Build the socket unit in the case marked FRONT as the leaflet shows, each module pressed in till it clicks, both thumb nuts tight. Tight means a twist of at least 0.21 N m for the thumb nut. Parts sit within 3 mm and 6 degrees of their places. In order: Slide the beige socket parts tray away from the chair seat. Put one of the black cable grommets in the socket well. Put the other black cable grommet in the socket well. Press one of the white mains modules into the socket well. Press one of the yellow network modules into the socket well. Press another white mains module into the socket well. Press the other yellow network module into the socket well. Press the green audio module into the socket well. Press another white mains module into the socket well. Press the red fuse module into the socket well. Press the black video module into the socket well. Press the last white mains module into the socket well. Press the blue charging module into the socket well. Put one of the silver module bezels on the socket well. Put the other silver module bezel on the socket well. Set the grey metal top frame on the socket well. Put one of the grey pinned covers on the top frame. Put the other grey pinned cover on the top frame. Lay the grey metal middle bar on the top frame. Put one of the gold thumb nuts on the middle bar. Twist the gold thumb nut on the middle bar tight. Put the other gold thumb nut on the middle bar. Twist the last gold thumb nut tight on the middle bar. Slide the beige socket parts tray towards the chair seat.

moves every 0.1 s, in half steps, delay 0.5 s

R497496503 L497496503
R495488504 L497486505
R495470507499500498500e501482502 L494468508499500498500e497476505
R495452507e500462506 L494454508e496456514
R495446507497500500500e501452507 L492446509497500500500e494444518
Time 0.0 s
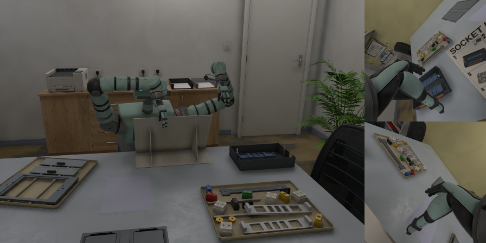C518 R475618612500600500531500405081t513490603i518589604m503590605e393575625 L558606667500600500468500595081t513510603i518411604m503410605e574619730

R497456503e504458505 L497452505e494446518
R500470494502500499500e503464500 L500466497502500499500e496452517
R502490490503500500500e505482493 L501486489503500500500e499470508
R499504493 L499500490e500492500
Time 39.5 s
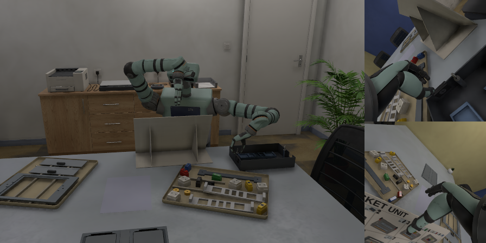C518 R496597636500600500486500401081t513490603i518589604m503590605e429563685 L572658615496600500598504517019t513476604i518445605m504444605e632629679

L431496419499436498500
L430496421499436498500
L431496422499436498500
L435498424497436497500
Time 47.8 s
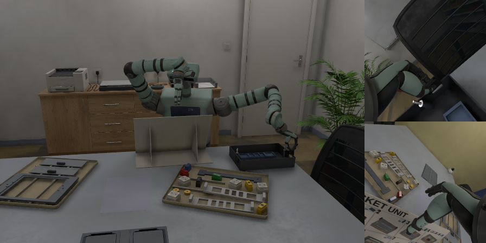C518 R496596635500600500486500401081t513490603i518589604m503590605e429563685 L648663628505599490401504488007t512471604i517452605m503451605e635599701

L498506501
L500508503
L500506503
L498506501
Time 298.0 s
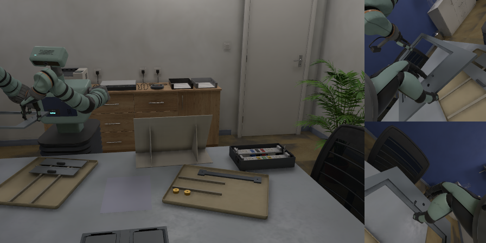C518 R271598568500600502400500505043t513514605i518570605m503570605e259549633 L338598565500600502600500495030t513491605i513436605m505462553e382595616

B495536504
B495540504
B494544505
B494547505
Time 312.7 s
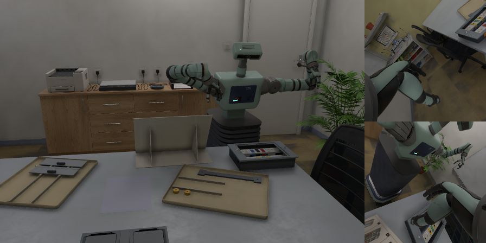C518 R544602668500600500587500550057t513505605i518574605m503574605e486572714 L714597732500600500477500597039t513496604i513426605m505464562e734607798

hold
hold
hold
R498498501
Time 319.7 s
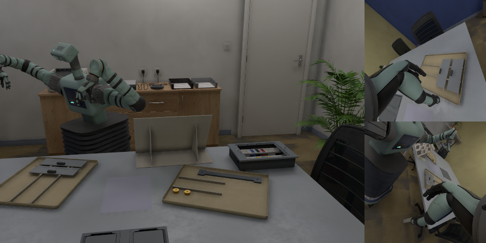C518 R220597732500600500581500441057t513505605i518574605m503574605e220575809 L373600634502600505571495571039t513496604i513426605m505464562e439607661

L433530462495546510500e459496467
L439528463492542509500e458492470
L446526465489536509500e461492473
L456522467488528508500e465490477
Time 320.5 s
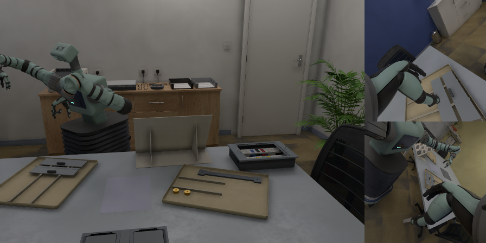C518 R220597731500600500581500441057t513505605i518574605m503574605e220575809 L346613619503600509600496505039t513496604i513426605m505464562e421606646

L500498500
hold
hold
hold
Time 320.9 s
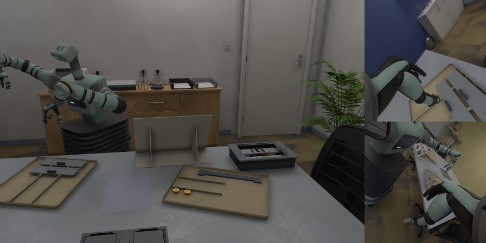C518 R220597731500600500581500441057t513505605i518574605m503574605e220575809 L338618612501600502599499488039t513496604i513426605m505464562e416603642

hold
L500498503
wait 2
L500502500i500501500
L501526492t500497500i500503500
L502556480t500489500i500511500m500500498
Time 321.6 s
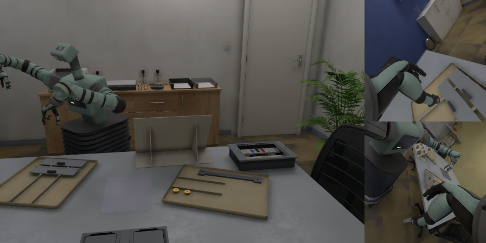C518 R220597732500600500581500441057t513505605i518574605m503574605e220575809 L337618611500600500599500486039t513496604i513426605m505464562e415603642

L500584469t500496500i500504500m500499500
L499602462t500501500i500498500
L499608459m500500501
L500606460i500496500
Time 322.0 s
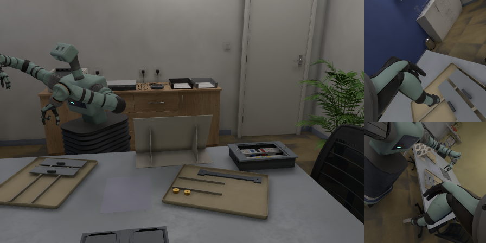C518 R220597732500600500581500441057t513505605i518574605m503574605e220575809 L337619611500600500599500486039t513496604i513426605m505464562e415603642

L500592469
L499570477
L500536487
L502508496
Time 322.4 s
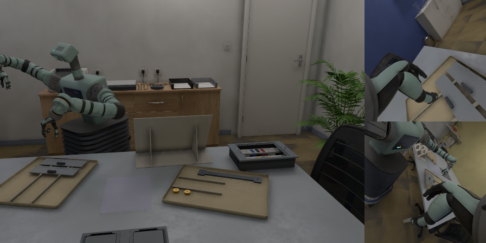C518 R220597731500600500581500441057t513505605i518574605m503574605e220575809 L336636604500600501599500486031t513490604i513431605m505463562e413613641

hold
hold
hold
hold
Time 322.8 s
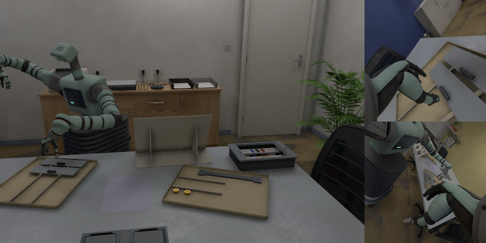C518 R220597731500600500581500441057t513505605i518574605m503574605e220575809 L336657597500600501599500486036t513494604i513427605m505464562e409625642

L498496501
hold
L501496502
hold
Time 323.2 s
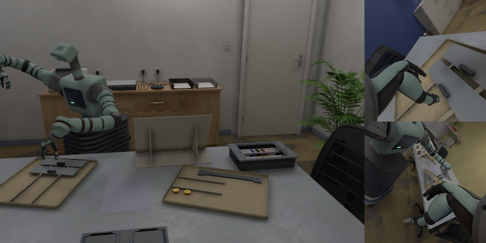C518 R220597732500600500581500441057t513505605i518574605m503574605e220575809 L336658596500600500599500486036t513494604i513427605m505464562e409625642

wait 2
L501528502
L503558503
L504560502
L503550500
L501542502
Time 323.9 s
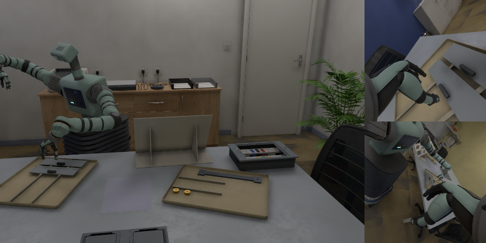C518 R220597731500600500581500441057t513505605i518574605m503574605e220575809 L336658596500600500599500486036t513494604i513427605m505464562e408625642

L501532502
L501516504
hold
hold
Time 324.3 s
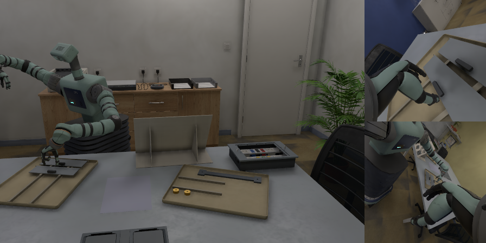C518 R220597731500600500581500441057t513505605i518574605m503574605e220575809 L336668596500600500599500486036t513494604i513427605m505464562e408630643

hold
L502498499t500494500i500505500
L502500499
hold
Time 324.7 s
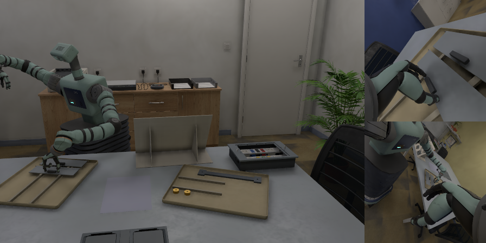C518 R220597731500600500581500441057t513505605i518574605m503574605e220575809 L336676596500600500599500486036t513494604i513427605m505464562e407634644

Lt500496500i500505500
Lt500497500i500505500
Lt500497500i500501500
Lt500493499i500508499
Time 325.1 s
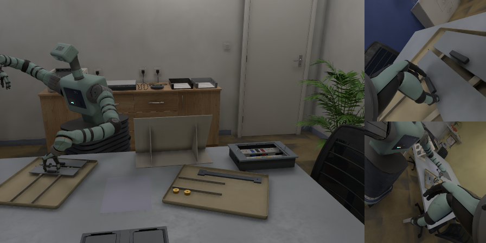C518 R220597732500600500581500441057t513505605i518574605m503574605e220575809 L336676596500600500599500486033t513492604i513429605m505464562e407634644

Lt502474494i503526493m500500498
Lt504458483i506542482m500500497
Lt505454478i507545477
Lt506453476i508546475m500500497
Lm500500497
L501494502t505454477
L501490502t505456478i508548474m500500497
L500486503
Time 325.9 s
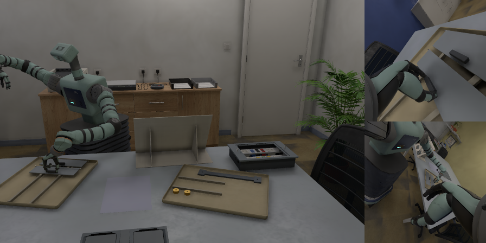C518 R220597731500600500581500441057t513505605i518574605m503574605e220575809 L336676596500600500599500486023t513485604i513436605m505463560e407634644

L500482503
L501478502m500500498
L501476502
L501472502
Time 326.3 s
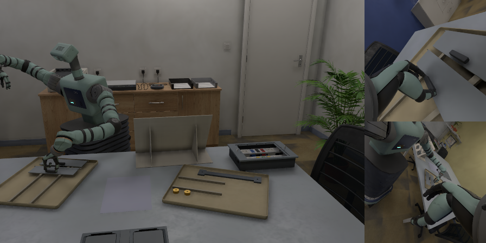C518 R220597731500600500581500441057t513505605i518574605m503574605e220575809 L336676596500600500599500486022t513482604i512433605m505463557e407634644

L503472503m500499499
L503480503
hold
hold
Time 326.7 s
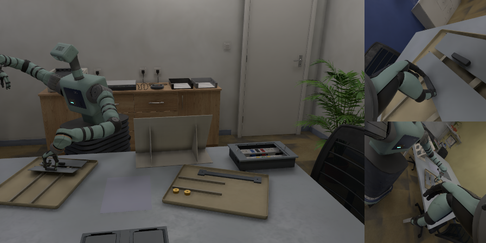C518 R220597731500600500581500441057t513505605i518574605m503574605e220575809 L336672596500600500599500486022t513483604i513433605m505463555e407633644

hold
L498464501
L501428502
L518410500500490500500
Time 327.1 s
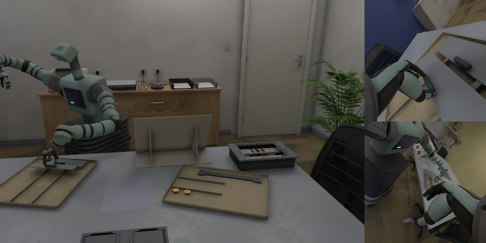C518 R220597731500600500581500441057t513505605i518574605m503574605e220575809 L336668596500600500599500486022t513483604i513433605m505463553e408630643

L536406499501478502500
L556422494501460502500
L572442491500444500500
L582452491502438499500
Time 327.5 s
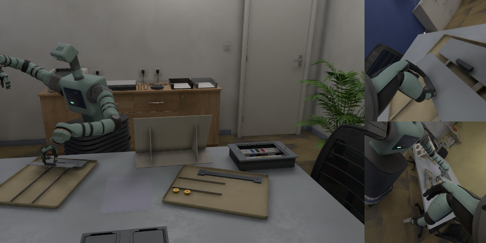C518 R220597731500600500581500441057t513505605i518574605m503574605e220575809 L336664596500600500599500486022t513483604i513433605m505462553e408629643

L586454490502438499500e567436548
L584454491500438500500
L583454490500438500500
L582454491502438499500
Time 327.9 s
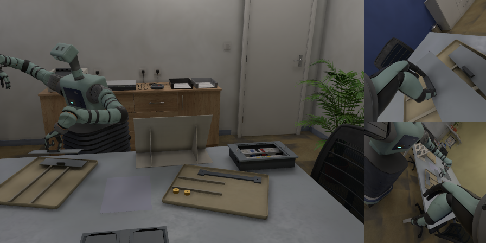C518 R220597731500600500581500441057t513505605i518574605m503574605e220575809 L345646594500600500600500509022t513482604i513433605m505462553e417617644

L583456492502438499500
L586456490500438500500
L587454488499436498500
L589454490500436497500
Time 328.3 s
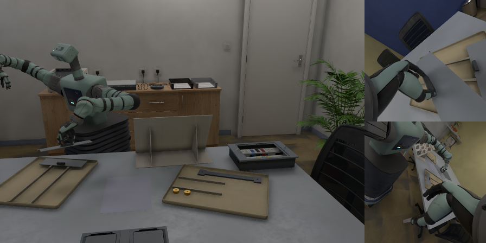C518 R220597731500600500581500441057t513505605i518574605m503574605e220575809 L364637591500600500584500554022t513483604i513433605m505462553e433602655

L587456491502436499500
L587456488502434499500
L587454488500436497500
L589454490500436497500
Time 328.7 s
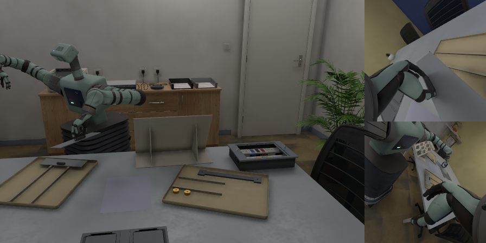C518 R220597731500600500581500441057t513505605i518574605m503574605e220575809 L382627589499600500550501587022t513483604i513433605m505462553e440598663

L587456491502436499500
L587456491500436497500
L589454490500434497500
L589454490500434497500
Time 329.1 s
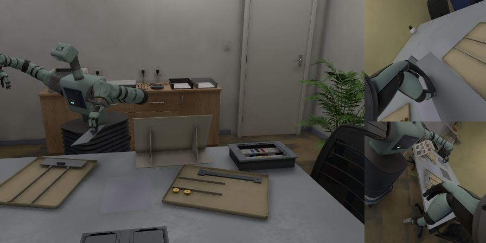C518 R220597731500600500581500441057t513505605i518574605m503574605e220575809 L400618586499600500503500600022t513483604i513433605m505462553e443598667

L586456490500438497500
L574462495500446497500
L558470498502458499500
L535482501502476499500
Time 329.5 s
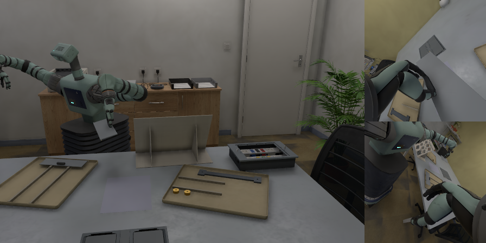C518 R220597731500600500581500441057t513505605i518574605m503574605e220575809 L419609583499600500457500590022t513483604i513433605m505462553e442593667

L514492504500492497500
hold
hold
hold
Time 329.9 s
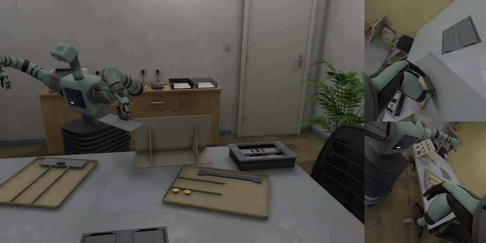C518 R220597731500600500581500441057t513505605i518574605m503574605e220575809 L435600580499600500423499564022t513483604i513433605m505462553e436585663

hold
L501496504
hold
L501496504
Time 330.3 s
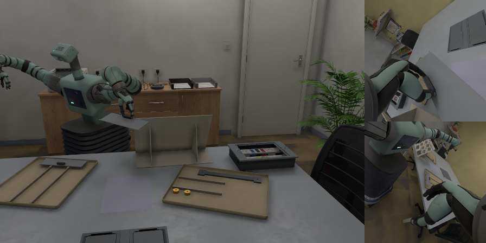C518 R220597731500600500581500441057t513505605i518574605m503574605e220575809 L438599580500600500419500559022t513483604i513433605m505462553e434583662

hold
hold
hold
B501504506
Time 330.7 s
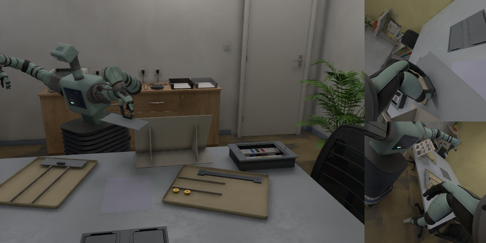C518 R220597731500600500581500441057t513505605i518574605m503574605e220575809 L438599580500600500419500559022t513483604i513433605m505462553e435583662

B503512516
B505520528
B506528539
B507536549
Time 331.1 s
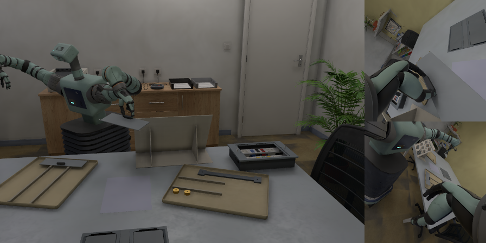C518 R220597731500600500581500441057t513505605i518574605m503574605e220575809 L438600580500600500419500559022t513483604i513433605m505462553e435583662

B508542558
B509547565
B510551570
B510555575
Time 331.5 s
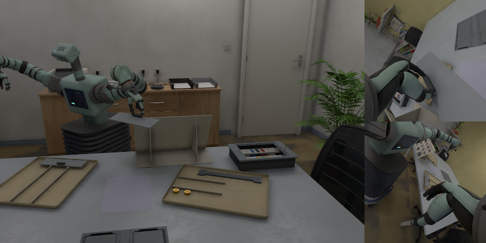C518 R226597719501600500584499446057t513505605i518574605m503574605e221575799 L453599582501600500415500553022t513483604i513433605m505462553e442583663

B510556577
B510556577
B510555575
B509552571
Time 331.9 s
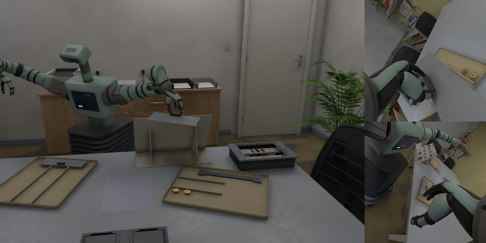C518 R250597684500600500593500462057t513505605i518574605m503574605e229575765 L498599590500600500407500537022t513483604i513433605m505462553e471583668

B509548566
B508543559
B507537551
B506529541
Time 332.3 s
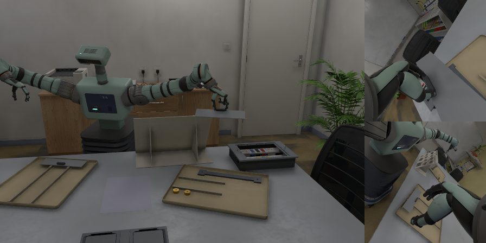C518 R290597646500600500599500485057t513505605i518574605m503574605e250575721 L553600613500600501401500515022t513483604i513433605m505462553e507583682

B505521529
B503513518
hold
hold
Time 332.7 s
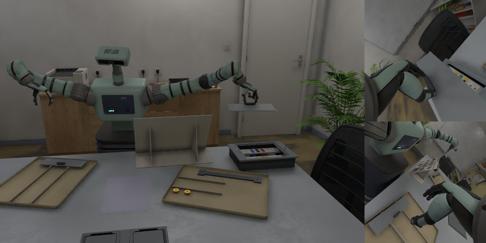C518 R328597624500600500600500504057t513505605i518574605m503574605e276575687 L593600642500600500400500495022t513483604i513433605m505462553e536583702

hold
hold
hold
hold
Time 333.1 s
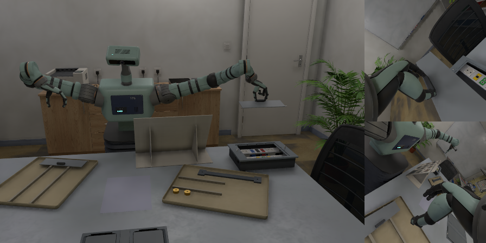C518 R345597617500600500599500512057t513505605i518574605m503574605e290575673 L607600655500600500401500487022t513483604i513433605m505462553e548583713

hold
hold
L494498502
L496522501
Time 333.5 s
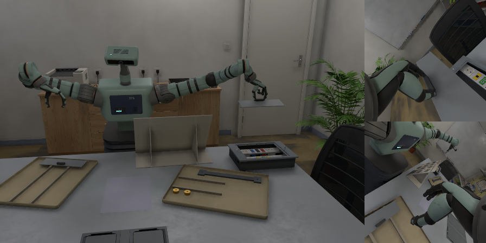C518 R344597617500600500599500512057t513505605i518574605m503574605e291575673 L606599655500600500401500487022t513483604i513433605m505462553e548583713

L499548498
L497574497
L496590495
L496598495
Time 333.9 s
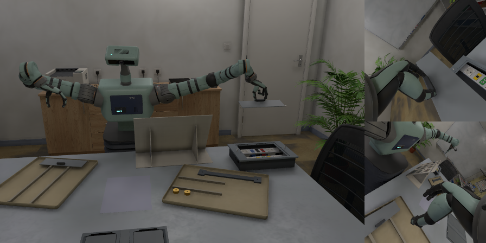C518 R344597617500600500599500512057t513505605i518574605m503574605e291575673 L606600655500600500401500487022t513483604i513433605m505462553e548583713

L495598497497502500500
L493598495
L495594494
L496578495
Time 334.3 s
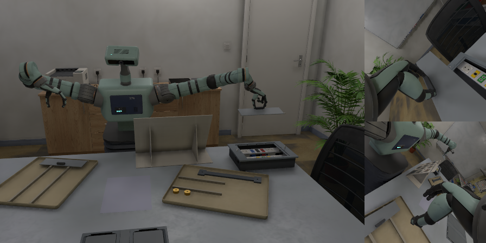C518 R344597617500600500599500512057t513505605i518574605m503574605e291575673 L606613654500600501401500487022t513483604i513433605m505462553e549587715

L496558498e497484481
L497530500
hold
hold
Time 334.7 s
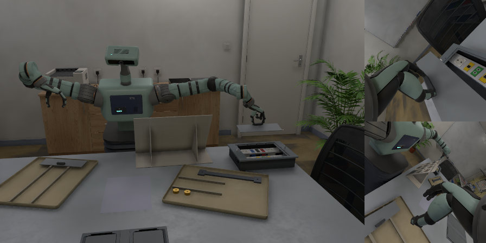C518 R344597617500600500599500512057t513505605i518574605m503574605e291575673 L605636652500600500401500488022t513483604i513433605m505462553e549591718

L498494504
hold
hold
L498494501
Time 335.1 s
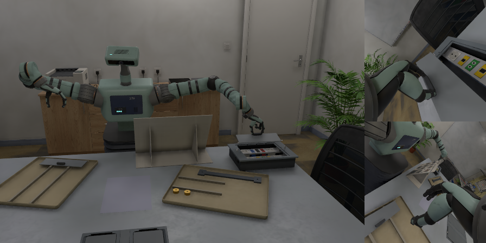C518 R344597617500600500599500512057t513505605i518574605m503574605e291575673 L605648651500600500401500488022t513483604i513433605m505462553e549588715

hold
hold
L501530517500498500500
L506560529500496500500
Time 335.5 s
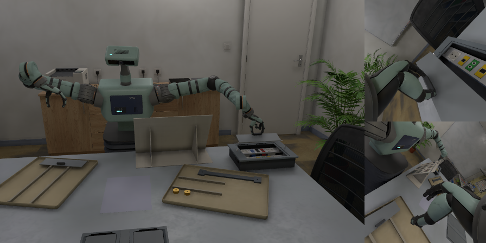C518 R344597617500600500599500512057t513505605i518574605m503574605e291575673 L605648651500600500401500488022t513483604i513433605m505462553e549588716

L505542522
hold
hold
hold
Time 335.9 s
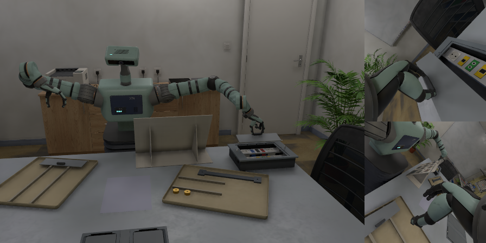C518 R344597617500600500599500512057t513505605i518574605m503574605e291575673 L605648652500600500401500488022t513483604i513433605m505462553e549588715

hold
L498502494t505459480i507546478m500500499
L500508487t504465485i506541484
L501506492t503469489i505537488
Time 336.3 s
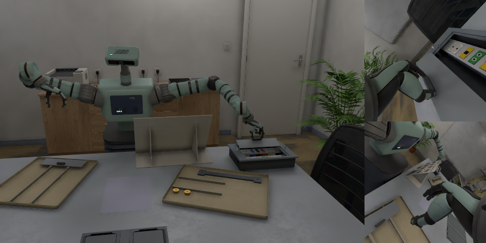C518 R344597617500600500599500512057t513505605i518574605m503574605e291575673 L607657655500600500401500487022t513483604i513433605m505462553e549588715

L499504498t502472491i504534490
L498504504t502474492i505531491
L497502505t501474492i503529492
Lt501475493i499527492
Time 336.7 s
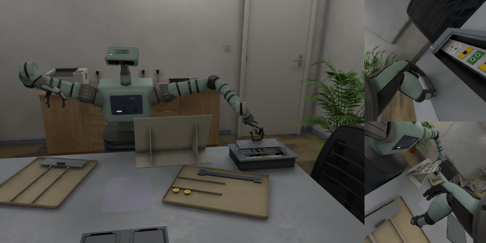C518 R344597617500600500599500512057t513505605i518574605m503574605e291575673 L606658654500600500401500487022t513483604i513433605m505462553e549587714

L497496503t502476494i500526493
hold
Lt503476494i503525494
Lt503476494i503524494
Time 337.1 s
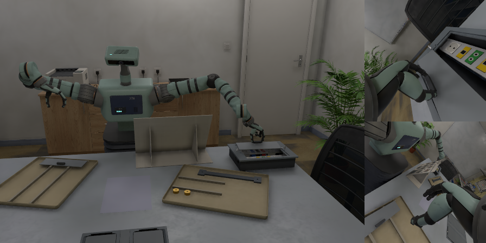C518 R344597617500600500599500512057t513505605i518574605m503574605e291575673 L607660653500600500401500487024t513485604i517435606m505462552e548584709

L497494505t503476494
L494494508498498501500
L494494508
L495496510500500500500
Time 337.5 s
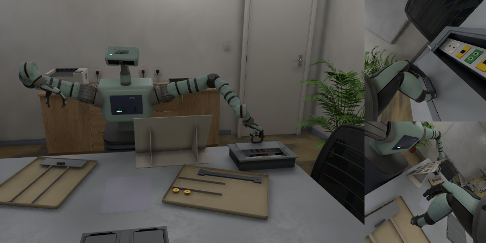C518 R344597617500600500599500512057t513505605i518574605m503574605e291575673 L607660653500600500401500487024t512486604i512435605m505462552e548584708

L496496511
L498496510
L501494507
L504494505
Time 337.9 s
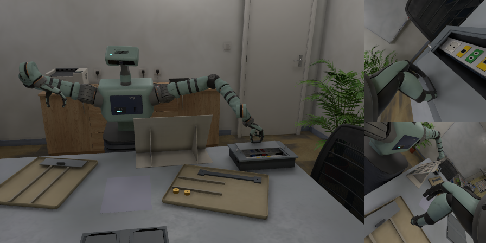C518 R344597617500600500599500512057t513505605i518574605m503574605e291575673 L606660654500600499401499486024t512486604i512435605m505462552e548585710

L504496502
L502496499
L497494497
L499496498
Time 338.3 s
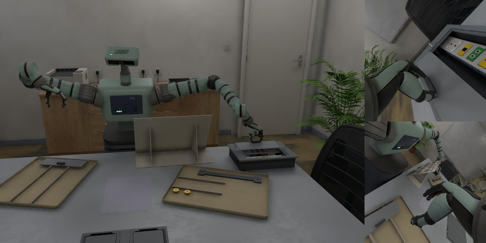C518 R344597617500600500599500512057t513505605i518574605m503574605e291575673 L606661655500600500401500486024t513486604i512435605m505462552e549587713

L496502501
L494506505
L495506507
L497504505
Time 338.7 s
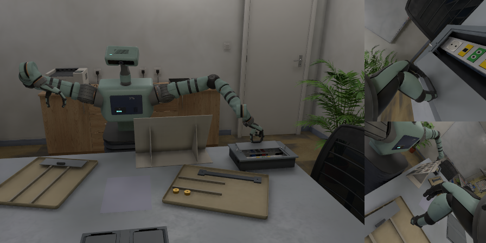C518 R344597617500600500599500512057t513505605i518574605m503574605e291575673 L607661655500600500401500486025t512486605i512436605m505462552e548586711

Le496486483
L497496503
hold
hold
